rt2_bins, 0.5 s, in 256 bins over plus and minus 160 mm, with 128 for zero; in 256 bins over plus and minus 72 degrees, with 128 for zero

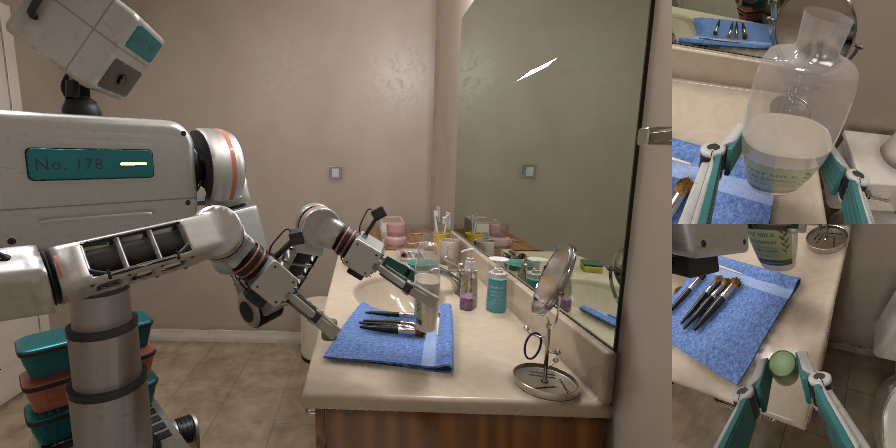R 468 289 128, 22 67 -71, 95 -31 0, 29. L 553 487 169, 68 54 -50, 62 -78 0, 79. Camera 1011 -158 428, -74 65 -15, 66 75 -1

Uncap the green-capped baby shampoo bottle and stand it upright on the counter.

0 122 141 70 128 128 128 213 125 223 133 128 128 152 131
